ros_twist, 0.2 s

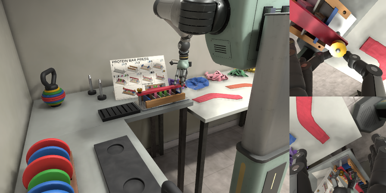R 418 -272 261, 1 1 -100, -87 49 0, 126, tips 0 -76 145, 23 74 147, 0 74 147, -23 74 147. L 531 -61 127, -2 -1 -100, 55 -83 0, 19, tips 0 20 143, 23 -89 140, 0 -17 145, -23 -77 145. Base. Camera -487 682 548, 84 -37 -39, -42 -91 -4

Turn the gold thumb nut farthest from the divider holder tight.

right_twist: {linear: {x: 0.000, y: 0.002, z: 0.001}, angular: {x: 0.00, y: 0.00, z: 0.00}}
right_gripper: {position: 0.126}
right_thumb: {thumb_x: 0.000, thumb_y: 0.000, thumb_z: 0.000}
right_index: {index_x: 0.000, index_y: 0.000, index_z: 0.000}
right_middle: {middle_x: 0.000, middle_y: 0.000, middle_z: 0.000}
right_ring: {ring_x: 0.000, ring_y: 0.000, ring_z: 0.000}
left_twist: {linear: {x: 0.000, y: 0.000, z: 0.001}, angular: {x: -0.02, y: -0.04, z: -0.73}}
left_gripper: {position: 0.004}
left_thumb: {thumb_x: 0.000, thumb_y: 0.000, thumb_z: 0.000}
left_index: {index_x: 0.000, index_y: 0.000, index_z: 0.000}
left_middle: {middle_x: 0.000, middle_y: 0.000, middle_z: 0.000}
left_ring: {ring_x: 0.000, ring_y: 0.000, ring_z: 0.000}
cmd_vel: {linear: {x: 0.000, y: 0.000}, angular: {z: 0.00}}
